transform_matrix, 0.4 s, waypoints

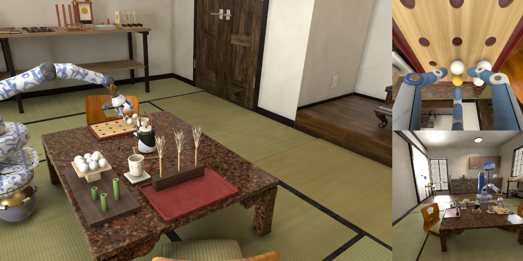R 782 -8 401, 39 0 -92, 46 87 19, 45, tips 0 -30 146, 26 15 146, -27 15 146. Base. Camera 161 -1752 1099, 50 76 -40, 84 -54 2
matrix: -0.798 0.461 0.390 0.782 0.500 0.866 0.000 -0.008 -0.338 0.195 -0.921 0.401; gripper: 0.045; thumb: 0.000 -0.030 0.146; index: 0.026 0.015 0.146; middle: -0.027 0.015 0.146
base: 0.000 0.000 0.000

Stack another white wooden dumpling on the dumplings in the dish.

matrix: -0.797 0.461 0.390 0.797 0.500 0.866 -0.001 -0.009 -0.338 0.194 -0.921 0.365; gripper: 0.034; thumb: 0.000 -0.026 0.145; index: 0.021 0.011 0.145; middle: -0.021 0.011 0.145
